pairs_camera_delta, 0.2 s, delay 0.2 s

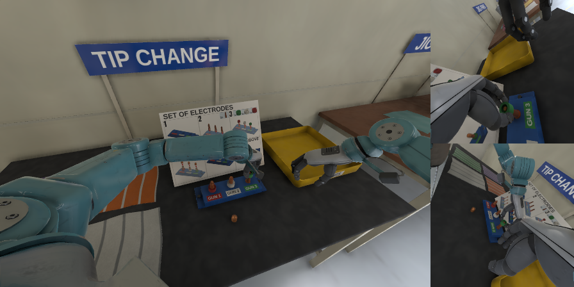R 293 113 490, 0 78 63, -88 -30 37, 42, tips 15 19 125, 21 75 126, 4 76 126. L 132 111 591, -1 76 65, -66 48 -58, 21, tips 15 -28 124, 22 -65 125, 4 -64 125. Base. Head 31 39. Camera 543, 0 -78 -63

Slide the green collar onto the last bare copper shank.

R: position x=+0 y=+0 z=+0 grip=+1 thumb thumb_x=+0 thumb_y=+0 thumb_z=+0 index index_x=+0 index_y=+0 index_z=+0 middle middle_x=+0 middle_y=+0 middle_z=+0 | L: position x=+0 y=+3 z=+3 grip=-15 thumb thumb_x=+0 thumb_y=-16 thumb_z=-5 index index_x=-1 index_y=+10 index_z=-3 middle middle_x=+1 middle_y=+5 middle_z=-2 | base forward=+0 left=+0 turn_left=+0.0
